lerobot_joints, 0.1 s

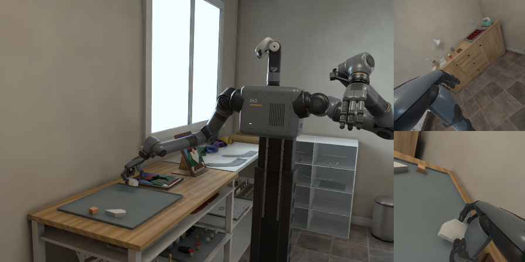R joints -30 34 22 101 20 -52 38, 320 -643 67, 1 0 -100, 65 -76 1, 23, tips 17 19 108, 26 74 109, 6 44 65, -13 41 58. L joints 12 73 23 129 74 -98 34, 479 371 477, 0 0 -100, -100 0 0, 96, tips 17 13 122, 29 -106 123, 6 -107 125, -18 -107 121. Torso joints 784. Base. Camera 1663 438 603, -87 -46 -15, -47 88 3
{"right_j1.pos": -30.1, "right_j2.pos": 33.8, "right_j3.pos": 21.9, "right_j4.pos": 101.2, "right_j5.pos": 20.0, "right_j6.pos": -52.1, "right_j7.pos": 38.1, "right_grip.pos": 24, "right_thumb_x.pos": 17.1, "right_thumb_y.pos": 18.8, "right_thumb_z.pos": 107.7, "right_index_x.pos": 26.4, "right_index_y.pos": 73.7, "right_index_z.pos": 108.6, "right_middle_x.pos": 5.6, "right_middle_y.pos": 43.7, "right_middle_z.pos": 65.2, "right_ring_x.pos": -13.4, "right_ring_y.pos": 41.4, "right_ring_z.pos": 58.1, "left_j1.pos": 11.6, "left_j2.pos": 73.0, "left_j3.pos": 23.0, "left_j4.pos": 128.8, "left_j5.pos": 74.1, "left_j6.pos": -97.6, "left_j7.pos": 33.6, "left_grip.pos": 100, "left_thumb_x.pos": 16.9, "left_thumb_y.pos": 12.7, "left_thumb_z.pos": 121.9, "left_index_x.pos": 29.1, "left_index_y.pos": -106.0, "left_index_z.pos": 123.5, "left_middle_x.pos": 5.6, "left_middle_y.pos": -106.9, "left_middle_z.pos": 124.6, "left_ring_x.pos": -18.0, "left_ring_y.pos": -107.0, "left_ring_z.pos": 121.0, "t1.pos": 783.6, "forward.pos": 0.0, "left.pos": 0.0, "turn_left.pos": 0.0}

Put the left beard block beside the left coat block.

{"right_j1.pos": -28.2, "right_j2.pos": 25.0, "right_j3.pos": 23.2, "right_j4.pos": 105.8, "right_j5.pos": 4.7, "right_j6.pos": -63.4, "right_j7.pos": 53.7, "right_grip.pos": 9, "right_thumb_x.pos": 17.3, "right_thumb_y.pos": 22.3, "right_thumb_z.pos": 106.6, "right_index_x.pos": 26.6, "right_index_y.pos": 71.4, "right_index_z.pos": 107.5, "right_middle_x.pos": 5.6, "right_middle_y.pos": 43.7, "right_middle_z.pos": 66.0, "right_ring_x.pos": -13.2, "right_ring_y.pos": 40.9, "right_ring_z.pos": 58.4, "left_j1.pos": 11.6, "left_j2.pos": 73.0, "left_j3.pos": 23.0, "left_j4.pos": 128.9, "left_j5.pos": 74.1, "left_j6.pos": -97.5, "left_j7.pos": 33.7, "left_grip.pos": 100, "left_thumb_x.pos": 16.9, "left_thumb_y.pos": 12.7, "left_thumb_z.pos": 121.9, "left_index_x.pos": 29.1, "left_index_y.pos": -106.0, "left_index_z.pos": 123.5, "left_middle_x.pos": 5.6, "left_middle_y.pos": -106.9, "left_middle_z.pos": 124.6, "left_ring_x.pos": -18.0, "left_ring_y.pos": -107.0, "left_ring_z.pos": 121.0, "t1.pos": 783.6, "forward.pos": 0.0, "left.pos": 0.0, "turn_left.pos": 0.0}
